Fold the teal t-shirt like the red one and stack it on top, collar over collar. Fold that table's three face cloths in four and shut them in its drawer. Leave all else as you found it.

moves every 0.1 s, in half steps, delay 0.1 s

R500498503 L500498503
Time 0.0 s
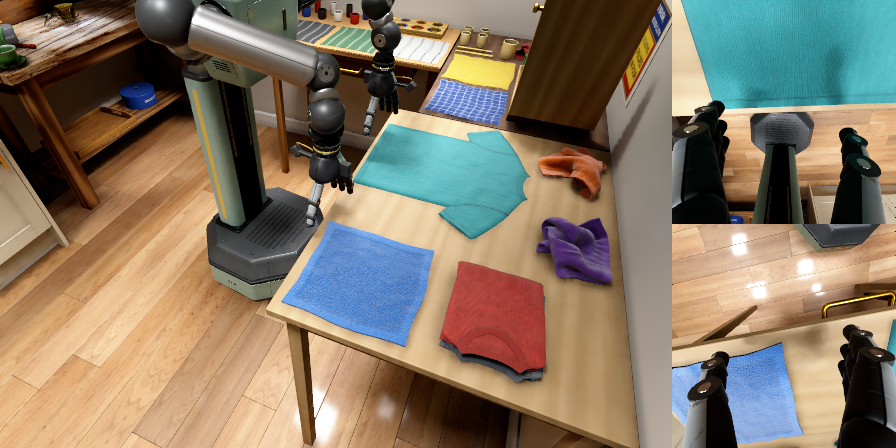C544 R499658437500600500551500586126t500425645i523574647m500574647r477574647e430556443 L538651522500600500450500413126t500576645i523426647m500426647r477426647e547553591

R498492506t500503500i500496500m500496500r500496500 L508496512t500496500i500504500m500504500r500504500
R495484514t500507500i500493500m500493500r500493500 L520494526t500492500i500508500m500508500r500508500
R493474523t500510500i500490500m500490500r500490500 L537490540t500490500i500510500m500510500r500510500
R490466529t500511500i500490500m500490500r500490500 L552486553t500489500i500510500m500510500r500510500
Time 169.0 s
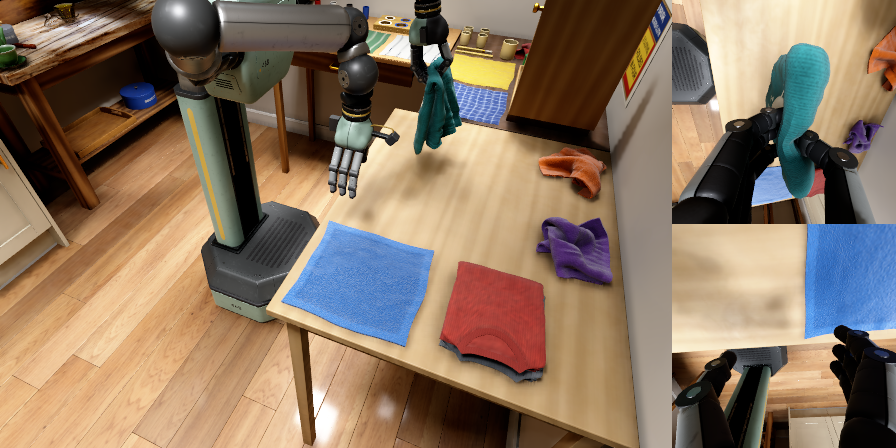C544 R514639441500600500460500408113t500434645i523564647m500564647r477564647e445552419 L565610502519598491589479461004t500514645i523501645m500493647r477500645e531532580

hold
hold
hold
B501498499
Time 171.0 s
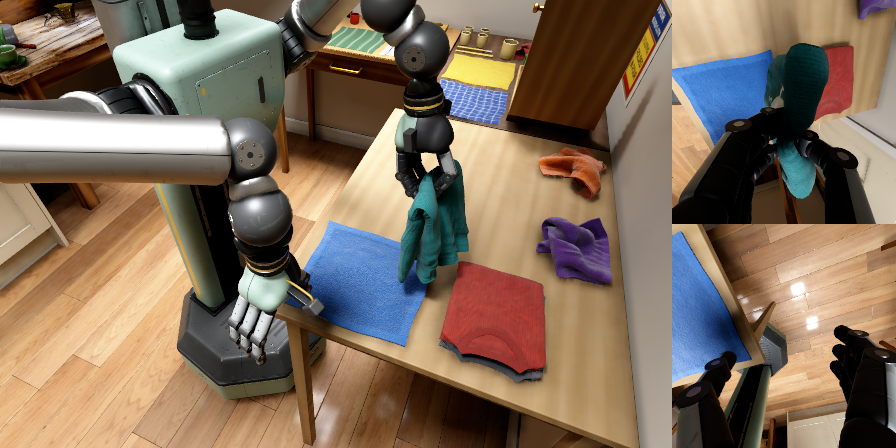C544 R477640340500600501438500421113t500434645i523564647m500564647r477564647e407552340 L542610387517598487577479439004t500514645i523501645m500493647r477501645e529532476

B518464482
B514472486
B510480490
B506488494
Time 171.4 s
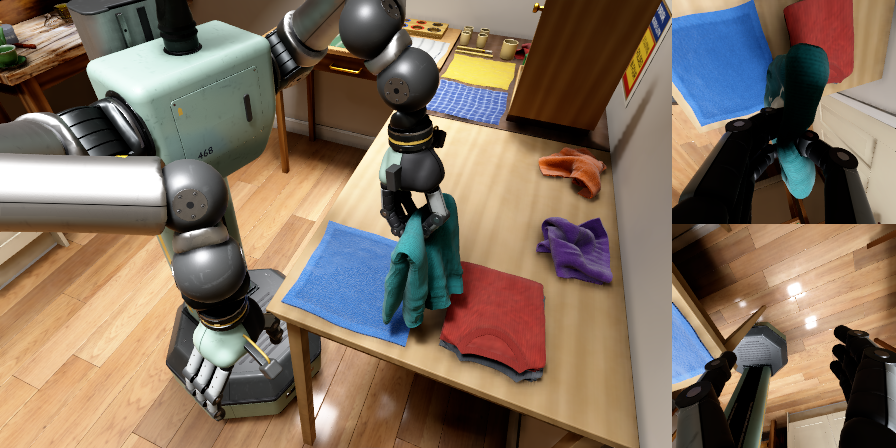C544 R467640322500600501434500425113t500434645i523564647m500564647r477564647e396552323 L534610365516598486574479436004t500514645i523501645m500493647r477501645e525532453

hold
hold
hold
hold
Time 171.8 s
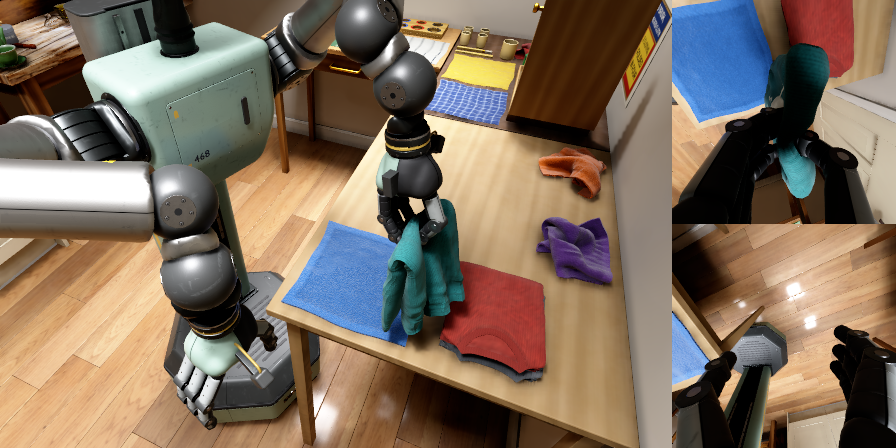C544 R466639321500600500434500425113t500434645i523564647m500564647r477564647e394552320 L533610363516598486573479435004t500514645i523501645m500493647r477501645e525532449

hold
hold
L500498503
hold
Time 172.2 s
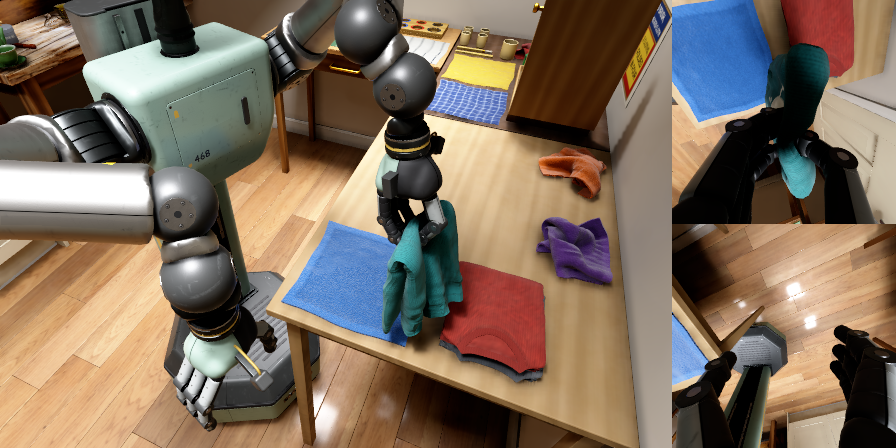C544 R466639320500600500434500425113t500434645i523564647m500564647r477564647e393552320 L533610362516598486573479435004t500514645i523501645m500493647r477501645e524532448

hold
hold
hold
E510495
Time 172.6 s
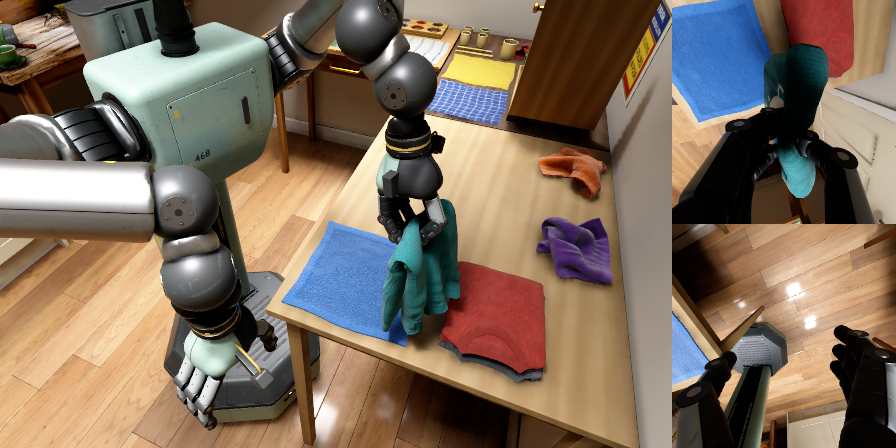C544 R466639320500600500434500425113t500434645i523564647m500564647r477564647e393552320 L533610363516598486573479435004t500514645i523501645m500493647r477501645e524532448

E526487
E536482
E529485
hold
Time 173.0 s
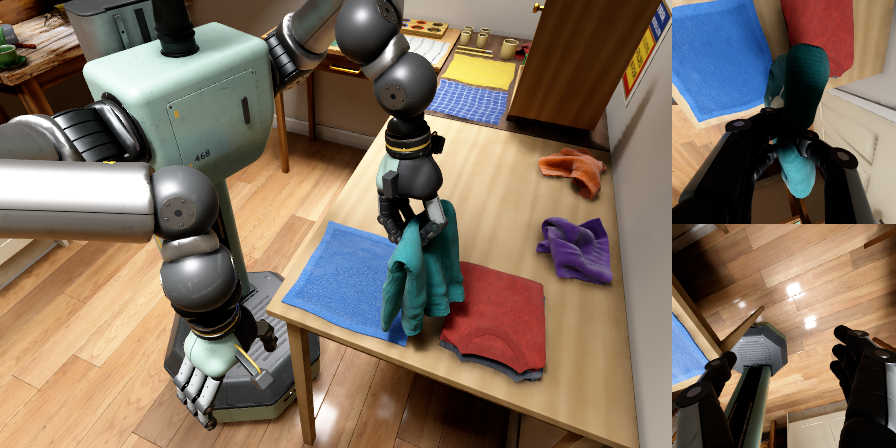C544 R466639320500600500434500425113t500434645i523564647m500564647r477564647e393552320 L533610363516598486573479435004t500514645i523501645m500493647r477501645e524532448

hold
hold
hold
hold
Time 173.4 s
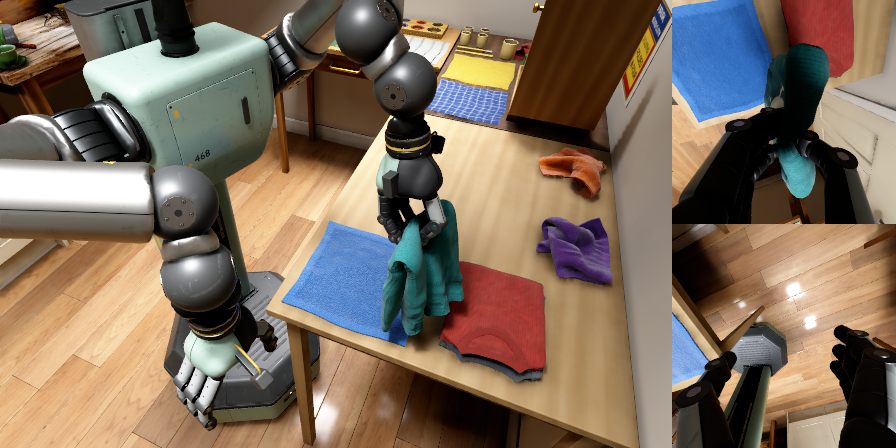C544 R466639320500600500434500425113t500434645i523564647m500564647r477564647e393552320 L533610363516598486573479435004t500514645i523501645m500493647r477501645e524532448

hold
hold
hold
hold
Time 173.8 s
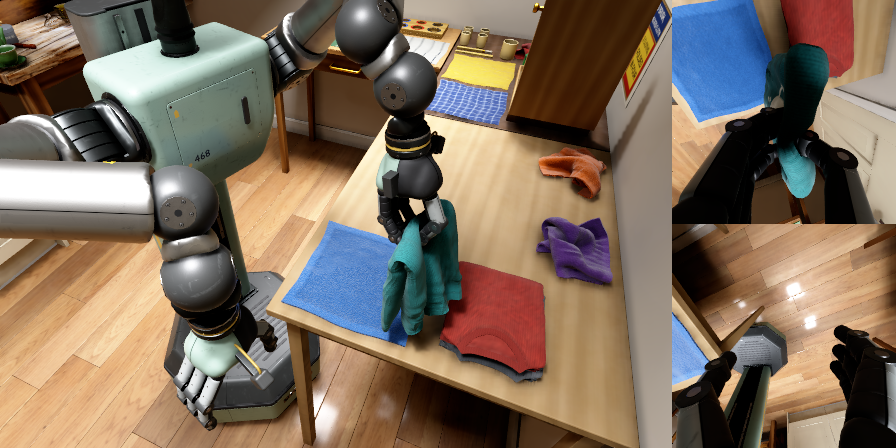C544 R466639320500600500434500425113t500434645i523564647m500564647r477564647e393552320 L533610363516598486573479435004t500514645i523501645m500493647r477501645e524532448

hold
hold
L503496497499494501500
L508494491496484504500
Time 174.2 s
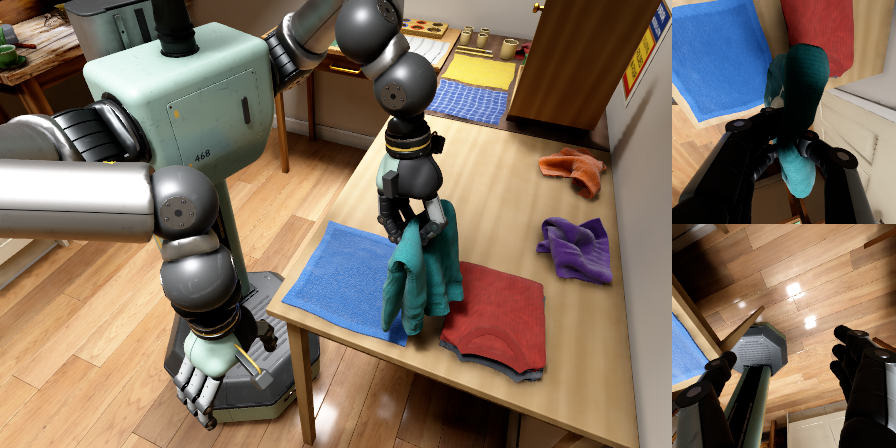C544 R466639320500600500434500425113t500434645i523564647m500564647r477564647e393552320 L533610363516598486574479436004t500514645i523501645m500493647r477501645e524532448

L512492484493476507500
L515488481491472508500
L515488481491470508500
L515490481491470508500
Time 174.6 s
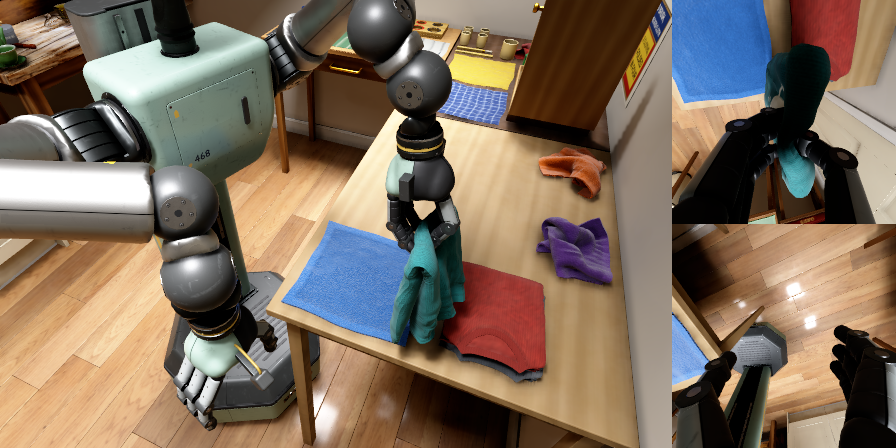C544 R466639320500600500434500425113t500434645i523564647m500564647r477564647e393552320 L536608358514598483585480452004t500514645i523501645m500493647r477501645e525534446

L517490480491470508500
L518490481491470508500e495506486
L518492481491470508500e491500487
L518490484491470508500e495504488
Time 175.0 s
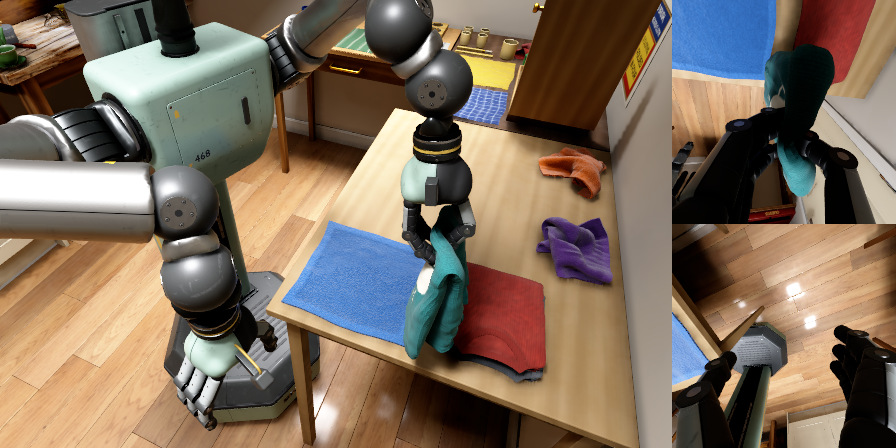C544 R466639320500600500434500425113t500434645i523564647m500564647r477564647e393552320 L540607353512597480595483473004t500514645i523501644m500493647r477501645e525536443

L518492484491470508500
L519494486491470508500
L519494486491470508500
L521494487491468508500
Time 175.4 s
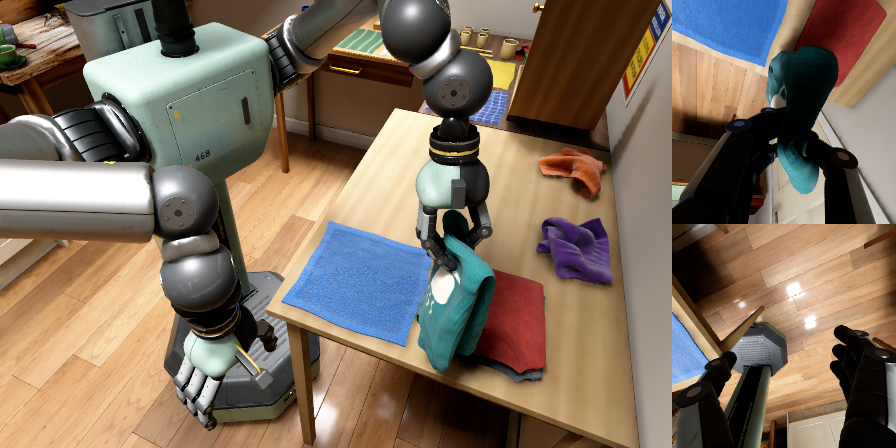C544 R466639320500600500434500425113t500434645i523564647m500564647r477564647e393552320 L544605349511597476599488496004t500514645i523501644m500493647r477501645e525538441

L519496488491468508500
L520496490491470508500
L522498491492472512500
L522498491496472517500
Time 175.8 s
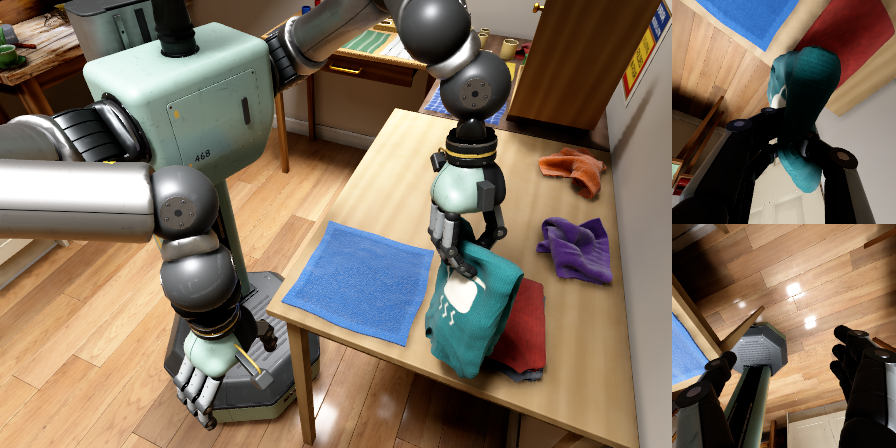C544 R466639320500600500434500425113t500434645i523564647m500564647r477564647e393552320 L549605346510596473598495520004t500514645i523502644m500492647r477501645e527541440

L520498490497472518500e489516472
L519500491497472518500e487512474
L520498493496474517500e492514473
L520498493496474517500
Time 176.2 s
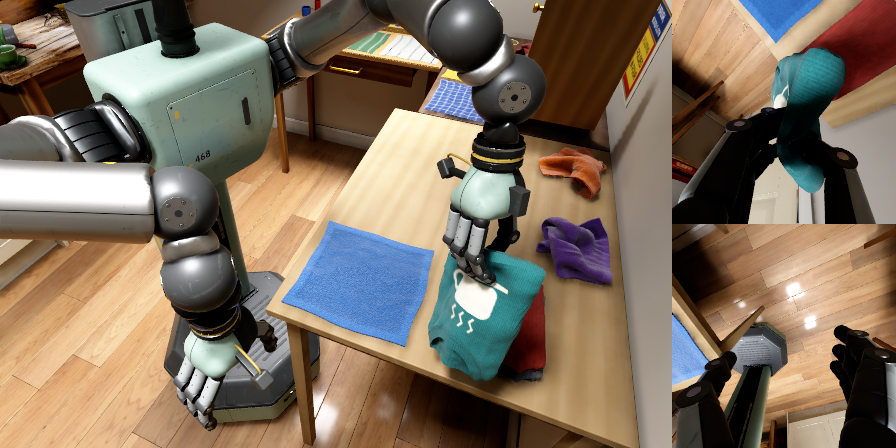C544 R466639320500600500434500425113t500434645i523564647m500564647r477564647e393552320 L553605343503596472591509540003t500514645i523502644m500492648r477501645e526544436

L520500493497472518500
L520500493497472518500
L520500493496474517500e489524470
L520500496497474518500e490522474
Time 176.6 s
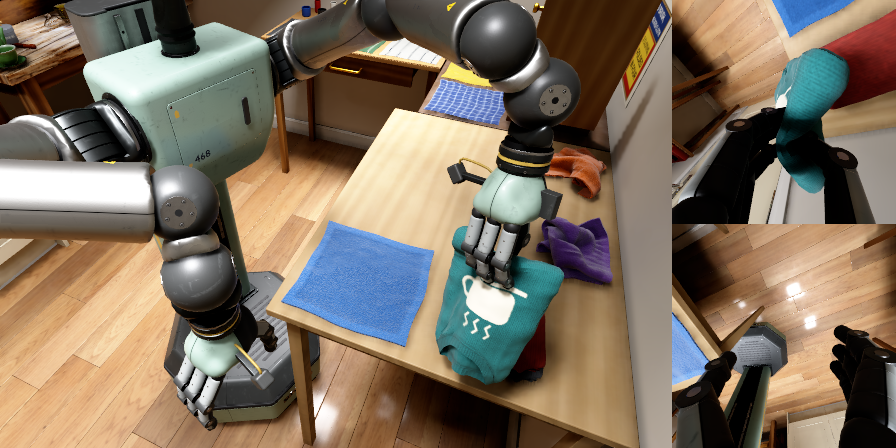C544 R466639320500600500434500425113t500434645i523564647m500564647r477564647e393552320 L558605340496595470579522557003t500513644i523502644m500492648r477501645e525548430

L521500497497472518500e490526471
L521500497497472518500e492532470
L523502496497472518500e493536471
L521502497498472515500e497532479
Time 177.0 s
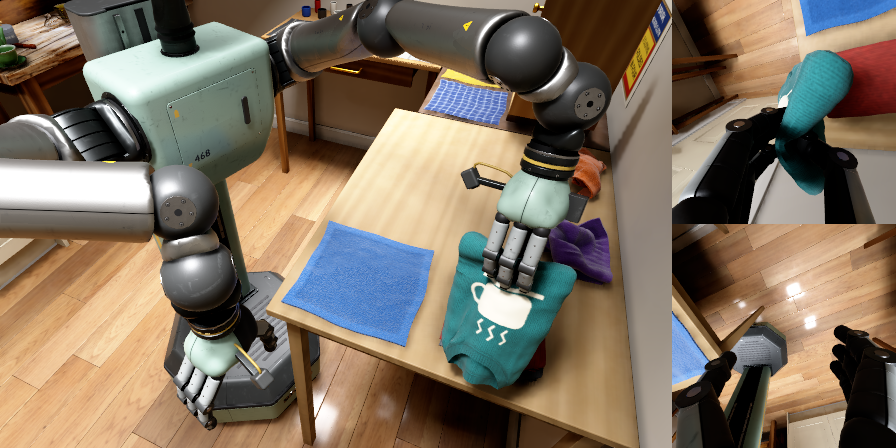C544 R466639320500600500434500425113t500434645i523564647m500564647r477564647e393552320 L562605338489594467562533571003t500513644i523502644m500492648r477501645e523553425

L520502498498474515500e502530485
L520502498497474518500e509526492
L517502501496478514500e510518499
L513500502498486510500e510512502
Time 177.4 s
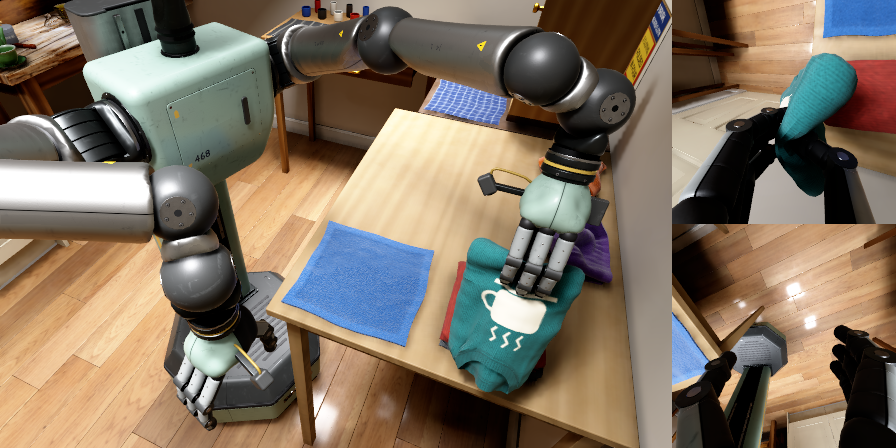C544 R466639320500600500434500425113t500434645i523564647m500564647r477564647e393552320 L566605337484592463544540580003t500513644i523502644m500492648r477501645e523559422

L505498503498492504500
hold
hold
hold
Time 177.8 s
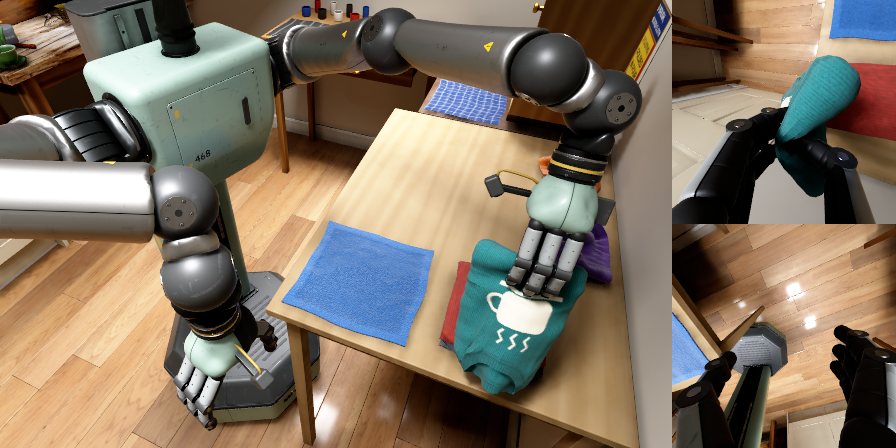C544 R466639320500600500434500425113t500434645i523564647m500564647r477564647e393552320 L568605336483591461537542583003t500513644i523502644m500492648r477501645e525559423

hold
hold
L498500507
hold
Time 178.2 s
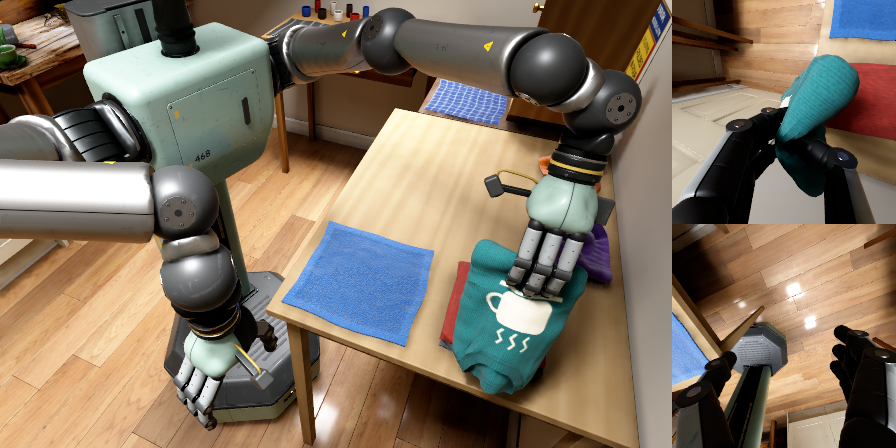C544 R466639320500600500434500425113t500434645i523564647m500564647r477564647e393552320 L568606337483591461537542583003t500513644i523502644m500492648r477501645e525559423

hold
hold
L497500505
hold
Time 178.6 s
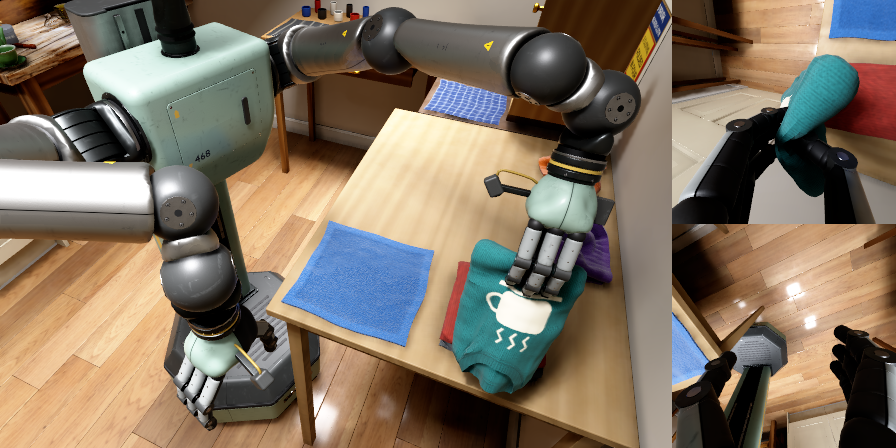C544 R466639320500600500434500425113t500434645i523564647m500564647r477564647e393552320 L568606337483591461537542583003t500513644i523502644m500492648r477501645e525559423

hold
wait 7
L500502506496500504500
L501508510490500506500
L502514514483500507500e546510537
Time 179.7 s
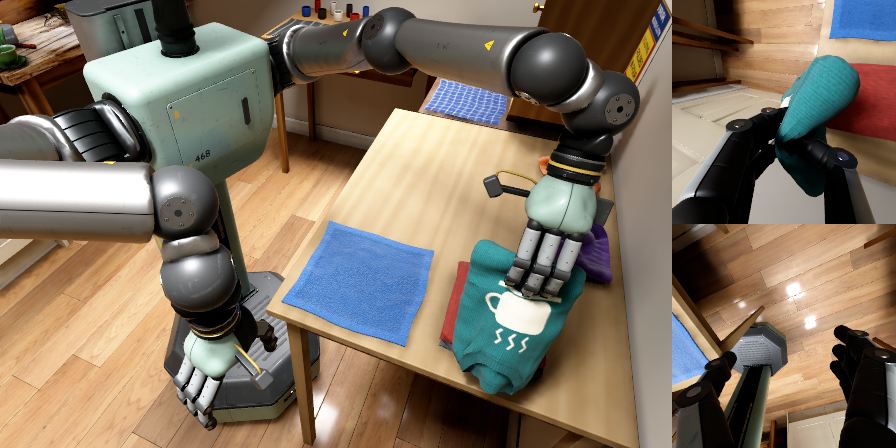C544 R466639320500600500434500425113t500434645i523564647m500564647r477564647e393552320 L568606337482590460537544582003t500513644i523502644m500492648r477501645e526559423

L502516514480500510500e570512564
L503514516480500510500e582524580
L502510514477500510500
L502510514477500510500
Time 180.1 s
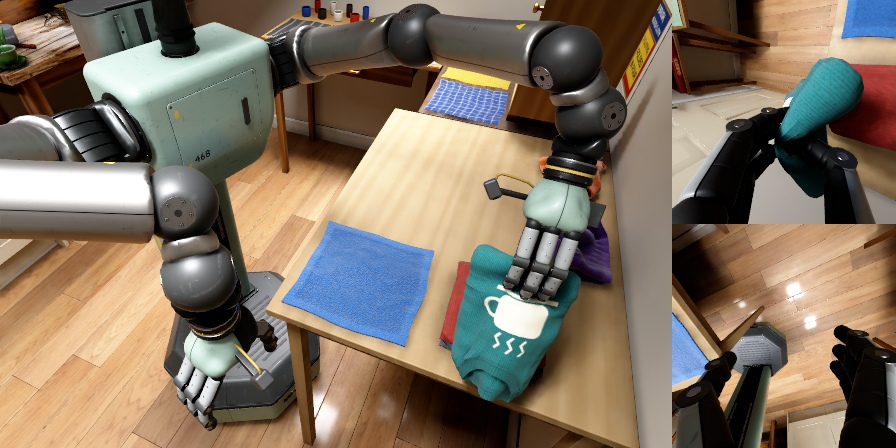C544 R466639320500600500434500425113t500434645i523564647m500564647r477564647e393552320 L569610338477582448533557576003t500513644i523502644m500492648r477501645e540562436

L502514511477500510500
L502514511477500510500
L502514511477500510500
L502514511477500510500
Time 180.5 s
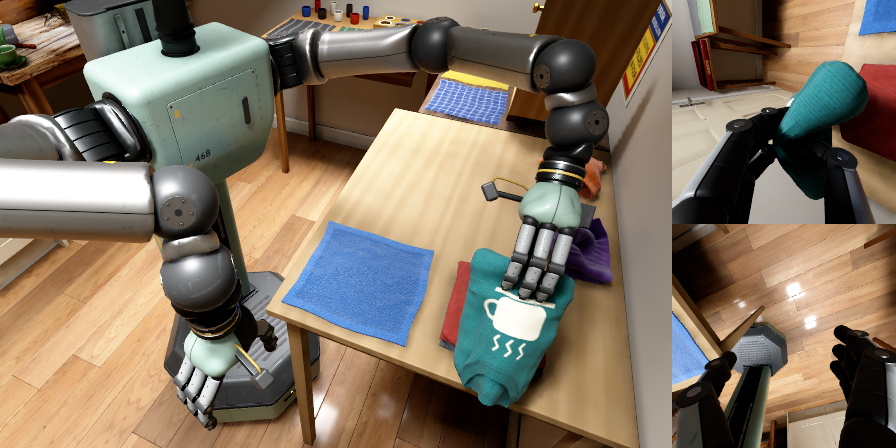C544 R466639320500600500434500425113t500434645i523564647m500564647r477564647e393552320 L570613340471571435529571565003t500513644i523502644m500492648r477501645e553573452

L504516510478500509500
L502512509483500507500
L501506507488500505500
L498502504493500504500
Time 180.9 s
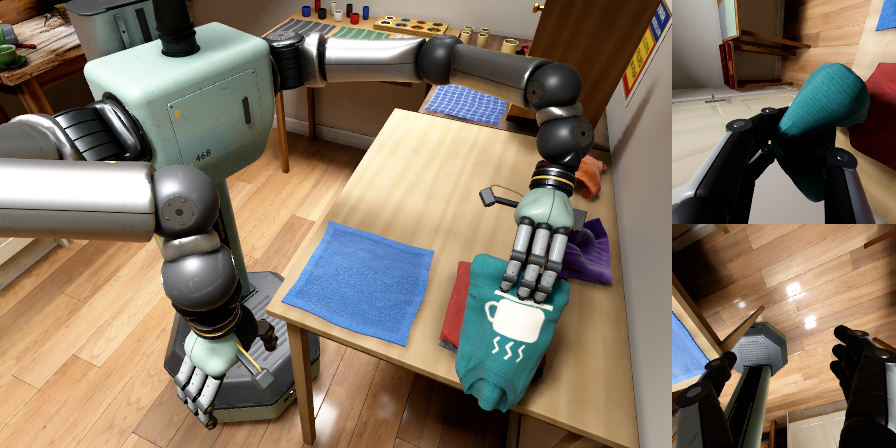C544 R466639320500600500434500425113t500434645i523564647m500564647r477564647e393552320 L571616342467558426524581553003t500513644i523502644m500492648r477501645e558584462

hold
hold
hold
hold
hold
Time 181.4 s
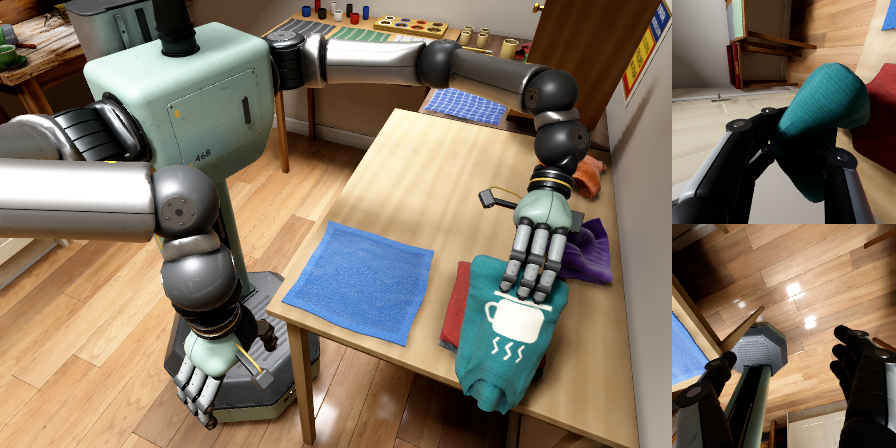C544 R466639320500600500434500425113t500434645i523564647m500564647r477564647e393552320 L571617342466555424522583551003t500512644i523502644m500491648r477501645e559586464

hold
L499496501
hold
L499498501
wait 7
R499494501 L499492501
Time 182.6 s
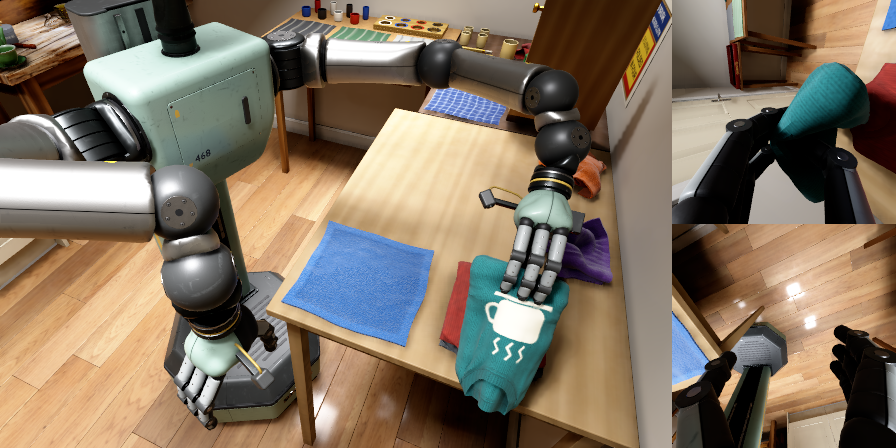C544 R466639320500600500434500425113t500434645i523564647m500564647r477564647e393552320 L571617341466556424522583551003t500512644i523502644m500491648r477501645e559586464

R499482501e506484500 L499480501e498478491
R499464501e506466500 L497464503e498462494
R498452504e506456500 L497450503e498452494
R498448504e506456500 L498448504e498452491
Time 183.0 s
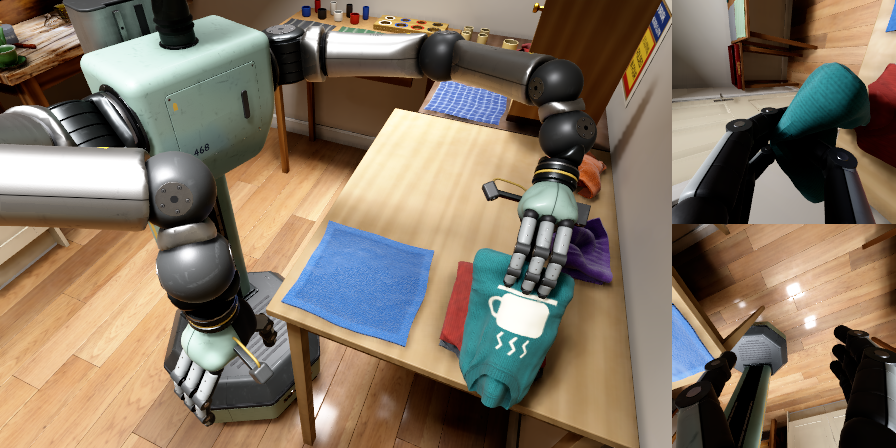C544 R466634320500600500434500425113t500434645i523564647m500564647r477564647e393548320 L571611341466556424522583551003t500512644i523502644m500491648r477501645e559582464

R499450501e506456500 L497448503e496454490
R499454501e506458500 L499454501e498456491
R499462501e507462499 L499464501e498460491
R500476503e507470496 L498476504e499470493
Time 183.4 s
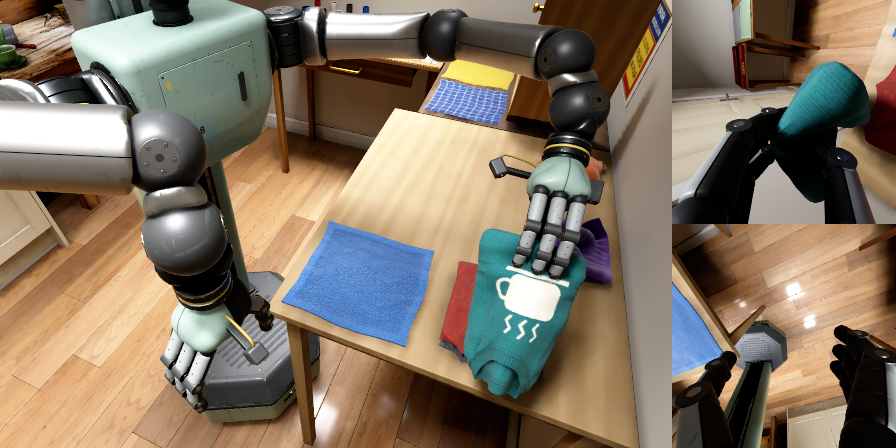C544 R466623320500600500434500425113t500434645i523564647m500564647r477564647e393538321 L571601341466556424522583551003t500512644i523502644m500491648r477501645e558572464

hold
hold
L499500501
R499496501
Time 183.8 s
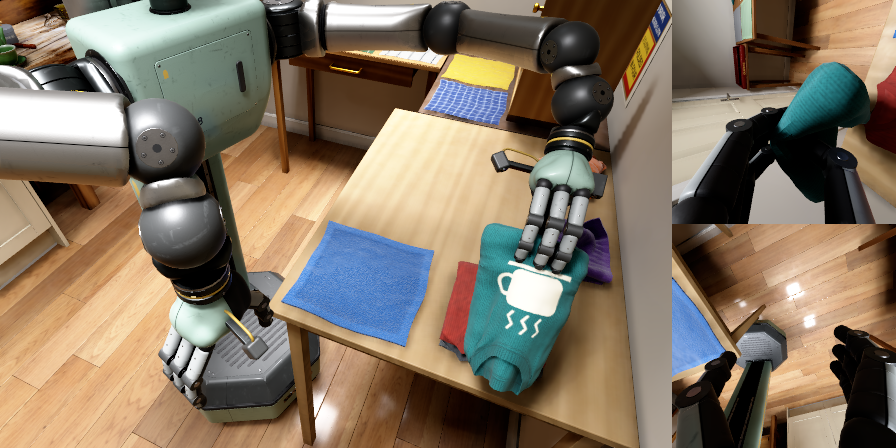C544 R466622320500600500434500425113t500434645i523564647m500564647r477564647e393534320 L571599342466556424522583551003t500512644i523502644m500491648r477501645e559568464

hold
L498496504
L502496509 B500499498
L506498516500498500500 B501498496
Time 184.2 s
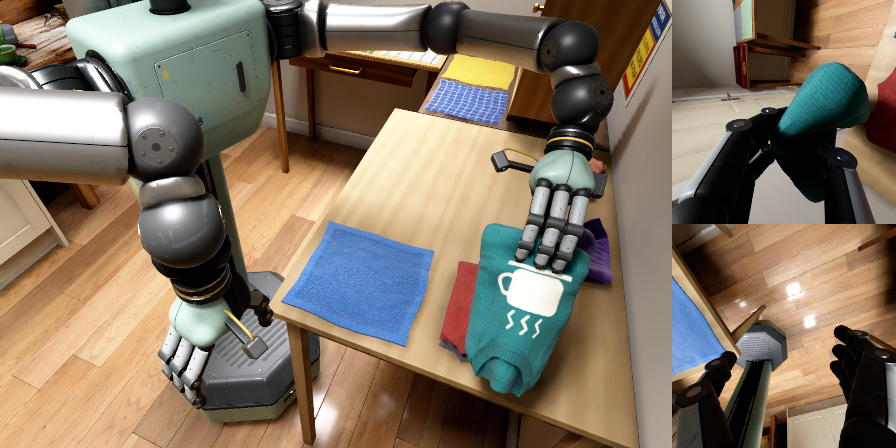C544 R466622320500600500434500425113t500434645i523564647m500564647r477564647e393534320 L571599342466556424522583551003t500512644i523502644m500491648r477501645e559568464

L511498525 B502497493
L517498533500496500500 B502496490
L521498541500494500500 B502495487
L524498549500494500500 B503493484
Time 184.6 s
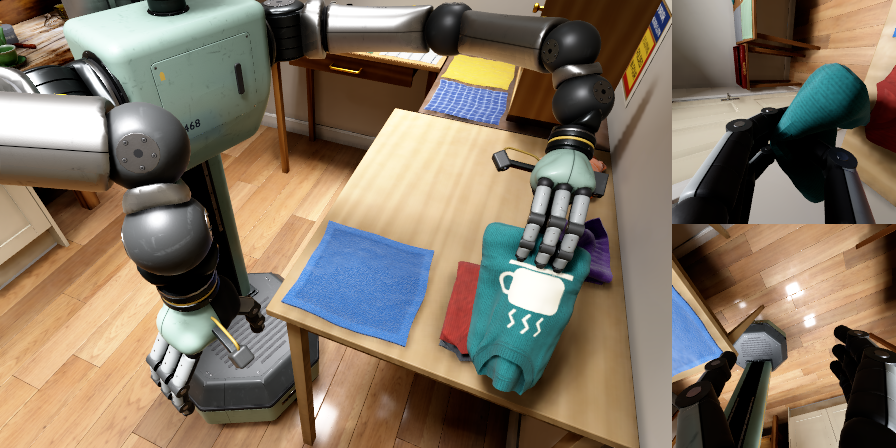C544 R462622318500600500432500427113t500434645i523564647m500564647r477564647e390534320 L571599342466556424522583551003t500512644i523502644m500491648r477501645e560569464

L528496556500494500500 B504492482
L532498559500492500500 B504492481
L532498561500492500500 B504492480
L536498569500492500500 B504491478
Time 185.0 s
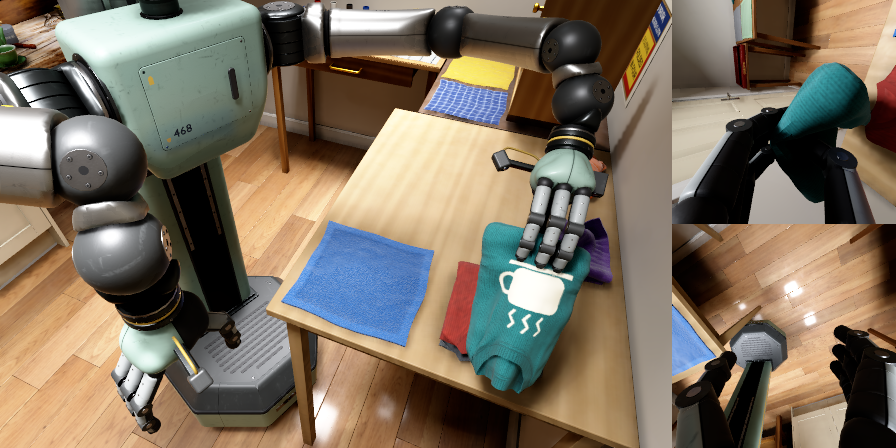C544 R454622312500600500428500431113t500434645i523564647m500564647r477564647e382534318 L571599342466556424522583551003t500512644i523502644m500491648r477501645e561570465

L537496571500492500500 B504490477
L536498571500490500500 B504490477
L535498569500490500500e501502559 B504490477
L535498567500492500500e499494557 B504491478
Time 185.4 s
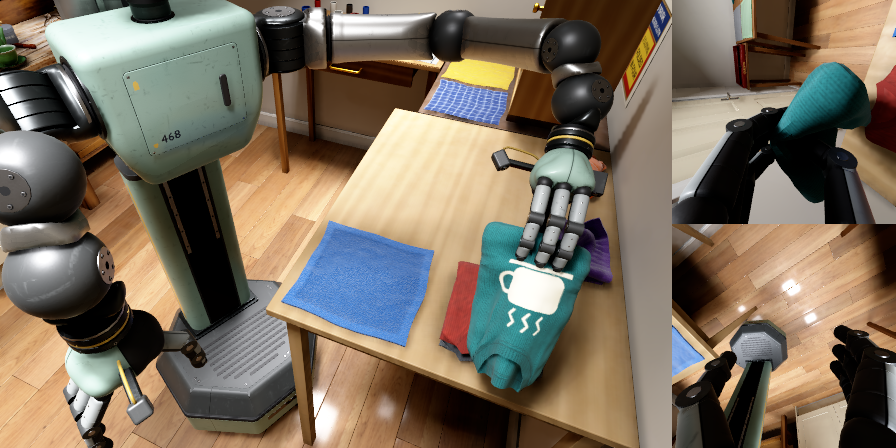C544 R442622306500600500423500436113t500434645i523564647m500564647r477564647e372534317 L571599342467556424522583551003t500512644i523502644m500491648r477501645e562572465

L535496565500492500500e499500551 B504491479
L532498559500492500500e498504544 B504492481
L529498555500494500500 B504493482
L523498547500496500500 B503494484
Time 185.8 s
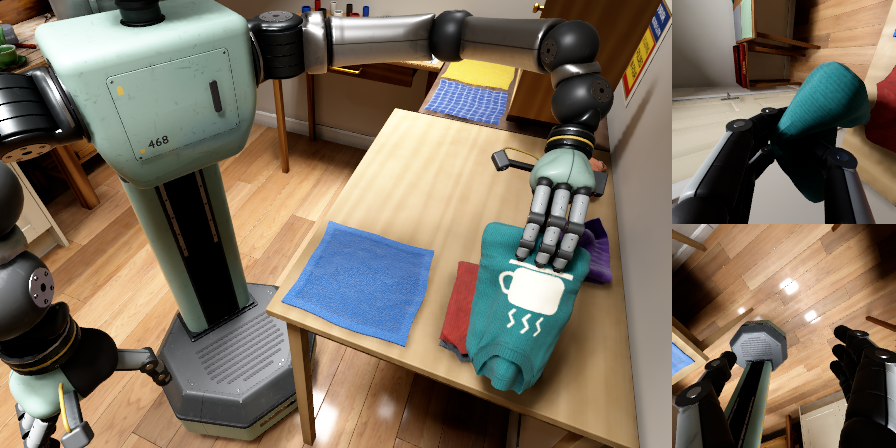C544 R432622301500600500420500441113t500434645i523564647m500564647r477564647e362534316 L571599342467556424522583551003t500512644i523502644m500491648r477501645e562572465

L519498539500496500500 B502495487
L515498530500496500500 B502496490
L510496524 B502497493
L505498513500498500500 B501498496
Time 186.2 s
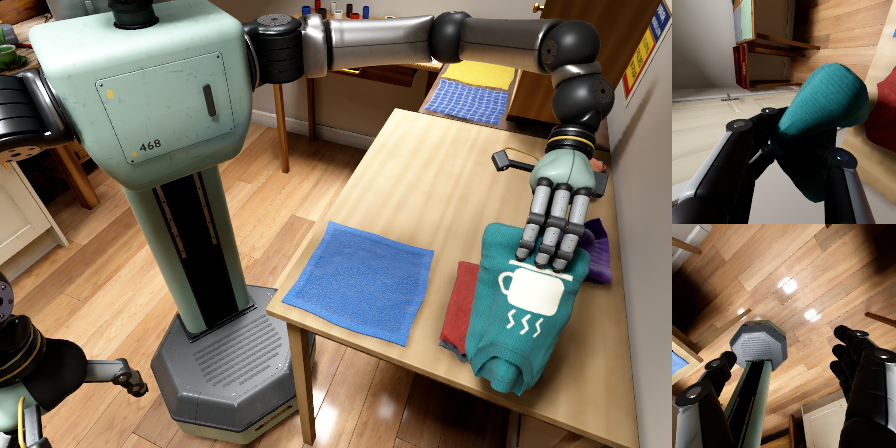C544 R426622299500600500417500444113t500434645i523564647m500564647r477564647e356534316 L571599342466555424523583551003t500512644i523502644m500491648r477501645e561573464

hold
hold
hold
hold
